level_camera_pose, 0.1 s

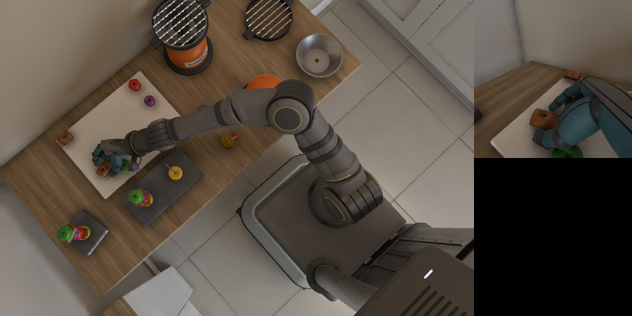R -339 1058 146, -41 69 -60, -83 0 56, 23, tips 13 15 105, 13 64 106, 6 37 62. Base. Camera 1084, 0 99 16, 100 0 0
R415764286459569440417500556023t500500500i500500500m500500500 B500500500

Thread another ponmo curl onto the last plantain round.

R415765286459569440417500556016t500504500i500493500m500500499
